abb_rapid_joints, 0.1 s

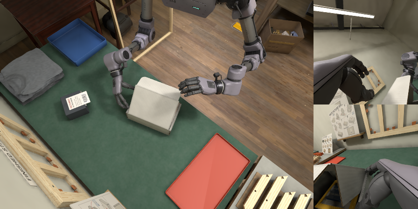R joints 6 -4 110 34 -73 25, 522 -104 94, 1 77 -64, 100 -7 -6, 96, tips 15 -12 123, 26 104 125, 5 106 125, -16 106 122, -39 99 105. L joints -1 37 127 108 -39 -55, 464 147 271, 44 -75 -50, -25 43 -87, 41, tips 15 -19 125, 23 -74 125, 5 -75 125, -13 -75 122, -34 -75 110. Torso joints 478. Base. Camera 935 187 1047, -41 -14 -90, -39 92 3
T_ROB_R: MoveAbsJ [6.3,-3.7,109.5,33.6,-72.9,24.9], vmax, fine, tool0;
T_ROB_R: g_MoveTo 96.0;
T_ROB_R: Set_thumb [14.7,-12.3,122.9];
T_ROB_R: Set_index [25.8,104.4,124.8];
T_ROB_R: Set_middle [5.0,106.1,125.4];
T_ROB_R: Set_ring [-16.1,106.3,121.8];
T_ROB_R: Set_little [-39.0,98.7,104.9];
T_ROB_L: MoveAbsJ [-1.3,36.9,127.1,108.4,-39.5,-54.6], vmax, fine, tool0;
T_ROB_L: g_MoveTo 40.6;
T_ROB_L: Set_thumb [15.1,-19.0,124.7];
T_ROB_L: Set_index [22.9,-74.3,125.5];
T_ROB_L: Set_middle [5.0,-74.9,125.2];
T_ROB_L: Set_ring [-13.3,-74.9,121.7];
T_ROB_L: Set_little [-33.9,-75.1,109.5];
Set_torso [477.8];
Set_base [0.0,0.0,0.0];

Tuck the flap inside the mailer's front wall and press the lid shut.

T_ROB_R: MoveAbsJ [6.1,-5.2,108.6,32.5,-72.2,23.8], vmax, fine, tool0;
T_ROB_R: Set_thumb [14.8,-11.9,123.5];
T_ROB_R: Set_index [26.2,105.8,124.6];
T_ROB_R: Set_middle [5.0,105.7,125.3];
T_ROB_R: Set_ring [-15.7,106.3,121.8];
T_ROB_R: Set_little [-39.8,101.1,103.6];
T_ROB_L: MoveAbsJ [-3.3,27.5,129.4,98.9,-44.6,-52.3], vmax, fine, tool0;
T_ROB_L: Set_thumb [15.2,-19.2,124.8];
T_ROB_L: Set_index [23.1,-74.4,125.5];
T_ROB_L: Set_middle [5.0,-75.0,125.1];
T_ROB_L: Set_ring [-13.0,-74.3,121.7];
T_ROB_L: Set_little [-33.6,-75.3,109.5];
Set_base [-0.1,-0.2,0.0];
